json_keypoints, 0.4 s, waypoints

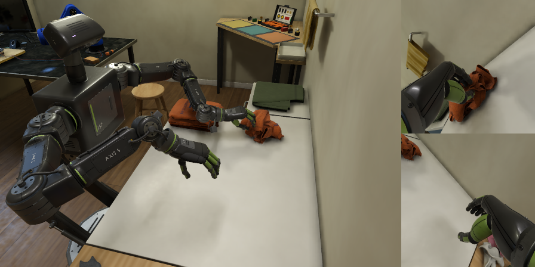R 523 -204 197, 16 6 -99, 93 34 17, 60, tips 15 9 124, 21 84 125, 4 84 125, -12 85 122, -28 87 110. L 623 299 59, 59 33 -74, -75 -12 -65, 14, tips 15 -32 124, 21 -62 125, 4 -62 125, -12 -60 122, -27 -60 110. Base. Camera 697 -836 776, -22 80 -56, 97 25 -2
{"right": {"points": [504.0, -211.6, 315.7, 485.6, -217.9, 190.7, 559.7, -190.7, 204.0], "thumb": [14.6, 9.2, 124.3], "index": [21.3, 84.1, 125.4], "middle": [3.8, 84.3, 125.3], "ring": [-12.4, 84.7, 121.7], "little": [-27.7, 86.9, 109.5]}, "left": {"points": [552.3, 259.2, 147.3, 610.1, 296.5, 47.4, 635.9, 300.7, 69.9], "thumb": [15.0, -32.3, 124.4], "index": [20.8, -61.7, 125.2], "middle": [4.1, -61.8, 125.1], "ring": [-12.4, -59.7, 121.8], "little": [-27.4, -60.4, 109.7]}, "base": [0.0, 0.0, 0.000]}

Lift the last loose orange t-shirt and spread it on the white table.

{"right": {"points": [504.0, -211.6, 315.8, 485.3, -218.0, 190.7, 559.8, -190.7, 204.1], "thumb": [14.4, 8.6, 124.7], "index": [21.3, 84.6, 125.8], "ring": [-12.8, 85.3, 121.4], "little": [-27.7, 87.0, 109.5]}, "left": {"points": [554.7, 260.2, 149.1, 617.7, 298.3, 53.8, 633.0, 300.8, 67.1], "thumb": [15.1, -39.7, 124.4], "index": [20.8, -54.2, 125.3], "middle": [4.1, -54.1, 125.1], "ring": [-12.4, -51.5, 121.8], "little": [-27.7, -50.3, 109.5]}, "base": [0.0, 0.2, 0.000]}
